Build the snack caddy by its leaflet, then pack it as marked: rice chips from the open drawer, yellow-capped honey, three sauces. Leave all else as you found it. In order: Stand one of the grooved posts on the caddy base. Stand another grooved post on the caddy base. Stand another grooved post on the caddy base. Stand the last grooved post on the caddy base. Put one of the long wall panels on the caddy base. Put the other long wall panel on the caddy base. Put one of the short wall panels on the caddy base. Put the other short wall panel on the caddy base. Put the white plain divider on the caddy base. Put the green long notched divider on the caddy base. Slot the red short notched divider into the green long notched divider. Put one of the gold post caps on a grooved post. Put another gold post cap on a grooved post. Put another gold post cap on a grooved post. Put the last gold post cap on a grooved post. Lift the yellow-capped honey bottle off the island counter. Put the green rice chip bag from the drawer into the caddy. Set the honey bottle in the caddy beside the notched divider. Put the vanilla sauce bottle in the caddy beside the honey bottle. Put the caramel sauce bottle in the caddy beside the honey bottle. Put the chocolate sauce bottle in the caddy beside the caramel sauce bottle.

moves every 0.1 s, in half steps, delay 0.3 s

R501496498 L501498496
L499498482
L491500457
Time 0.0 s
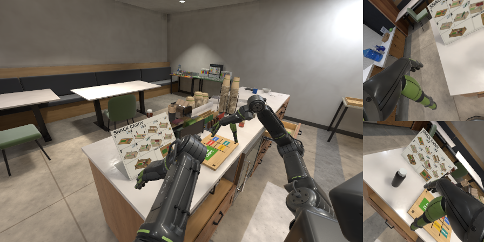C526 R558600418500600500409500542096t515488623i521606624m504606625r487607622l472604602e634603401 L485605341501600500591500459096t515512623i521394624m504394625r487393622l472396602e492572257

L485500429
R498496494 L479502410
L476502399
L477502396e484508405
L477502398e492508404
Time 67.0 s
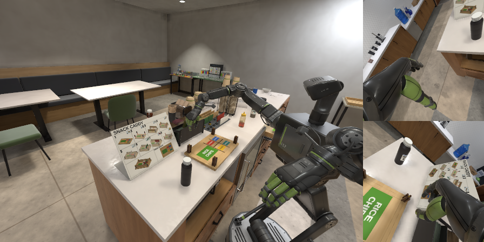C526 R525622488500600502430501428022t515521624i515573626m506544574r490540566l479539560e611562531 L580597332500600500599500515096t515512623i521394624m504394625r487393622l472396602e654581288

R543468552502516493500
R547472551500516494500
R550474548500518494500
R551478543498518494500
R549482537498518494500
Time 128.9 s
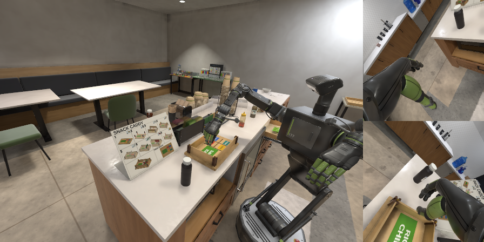C526 R549629454488599500434492425021t515529624i524565625m507565625r490541566l479540559e613563532 L633600357500600500595500533096t515512623i521394624m504394625r487393622l472396602e714584327

R491458566506514505500
R492454576506516505500e530474531
R494452583507518504500
R498448589506518505500
R502446596506520505500
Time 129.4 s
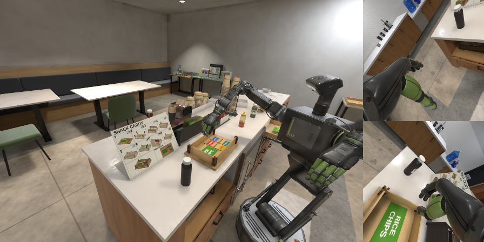C526 R546620469484599506427493432021t515529624i524565625m507565625r490541566l479540559e619558540 L633599357500600500595500533096t515512623i521394624m504394625r487393622l472396602e714584327

R508448602506522505500e547482546
R514450602503524503500e551484545
R521452602501526502500e552492549
R527458605500526500500e553500551
R533464603499524498500e553508551
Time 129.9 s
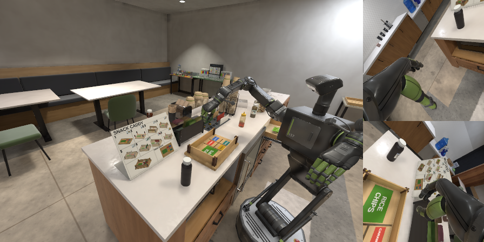C526 R547605498483597514414492450021t515529624i524565625m507565625r490541566l479540559e632554553 L633600357500600500595500533096t515512623i521394624m504394625r487393622l472396602e714584327

R540472597497524497500e553516551
R544478589494522495500e551524549
R545486580493522496500e547530546
R546496570490520495500e544536543
R548502556489516493500
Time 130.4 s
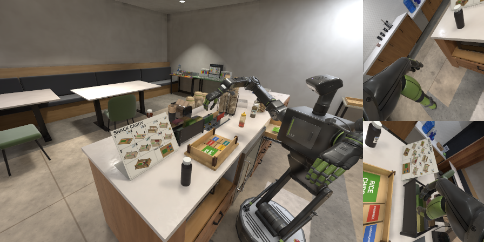C526 R556597522487598514406492468021t515529624i524565625m507565625r490541566l479540559e647558568 L633599357500600500595500533096t515512623i521394624m504394625r487393622l472396602e714584327

R547508546489514493500
R544512535489512491500
R542516521489508491500
R540516509489506491500
R537516497491502492500
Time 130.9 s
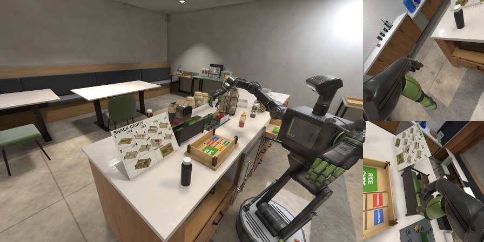C526 R568599536494600504402495483021t515529624i524565625m507565625r490541566l479540559e656572580 L633599357500600500595500533096t515512623i521394624m504394625r487393622l472396602e713584327

R532514488491500492500e494548508
R528512481492498494500e487548504
R525510473494494494500e479546500
R524504470496492495500e472544498
R521502466499492496500e469540493
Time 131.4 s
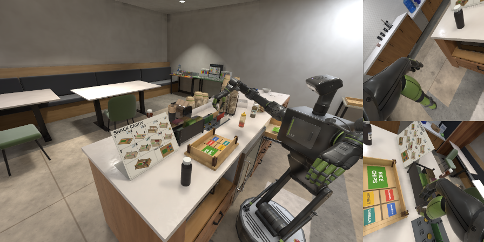C526 R577603535500600495401499485021t515529624i524565625m507565625r490541566l479540559e657586583 L633599357500600500595500533096t515512623i521394624m504394625r487393622l472396602e713584327

R519498465499492498500
R518494463499492498500e467530487
R518490463502492499500e464524486 Le502498501
R517488466502492501500e466518485
R515486468503492503500e467512487
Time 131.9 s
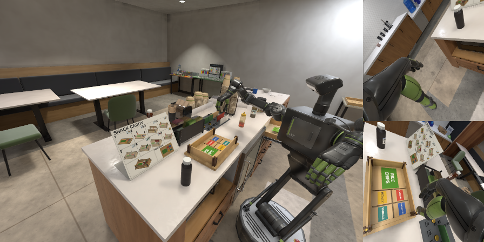C526 R582604525504600493402502478021t515529624i524565625m507565625r490541566l479540559e649596581 L633599357500600500595500533096t515512623i521394624m504394625r487393622l472396602e714584327

R514488471504492501500e471506488
R513488475505492503500
R512488478505494503500
R511488482503496503500e480500489
R509488487502496501500e485496492
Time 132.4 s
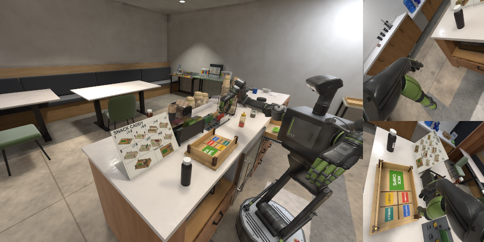C526 R586601517502600498405501470021t515529624i524565625m507565625r490541566l479540559e641599577 L633599357500600500595500533096t515512623i521394624m504394625r487393622l472396602e714583327

R509490489502496501500e490496495
R508492491
hold
hold
R502498499
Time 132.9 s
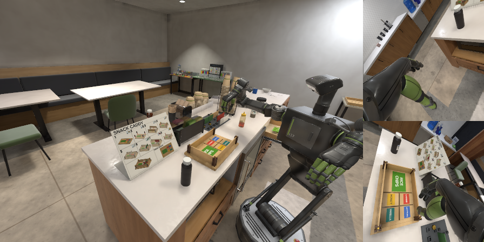C526 R588599513500600500405500468021t515529624i524565625m507565625r490541566l479540559e637598574 L633599357500600500595500533096t515512623i521394624m504394625r487393622l472396602e714583327

hold
R502498499501500502500
R504498499
R503508482
R501518462
R498530444
R496536432
